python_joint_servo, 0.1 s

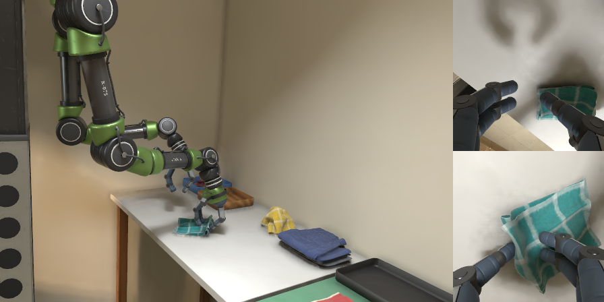R joints -19 6 80 -23 -73 -109, 499 -85 834, -12 22 -97, -67 70 24, 26, tips 0 -22 145, 12 22 147, -12 21 147. L joints -9 -6 105 26 -67 153, 451 94 912, -10 -14 -99, 81 -59 0, 28, tips 0 23 145, 12 -22 146, -12 -22 146. Torso joints 754. Base. Camera -37 -1337 1376, 42 89 -20, 91 -42 6
right.servo_j([-0.333, 0.110, 1.395, -0.409, -1.275, -1.895])
right.gripper.move(0.026)
right.move_thumb(0.000, -0.022, 0.145)
right.move_index(0.012, 0.022, 0.147)
right.move_middle(-0.012, 0.021, 0.147)
left.servo_j([-0.161, -0.113, 1.832, 0.461, -1.165, 2.668])
left.gripper.move(0.028)
left.move_thumb(0.000, 0.023, 0.145)
left.move_index(0.012, -0.022, 0.146)
left.move_middle(-0.012, -0.022, 0.146)
torso.move(0.754)
base.move(0.000, 0.000, 0.000)

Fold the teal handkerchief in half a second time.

right.servo_j([-0.332, 0.112, 1.397, -0.408, -1.277, -1.897])
right.gripper.move(0.044)
right.move_thumb(0.000, -0.031, 0.145)
right.move_index(0.012, 0.030, 0.147)
right.move_middle(-0.012, 0.030, 0.147)
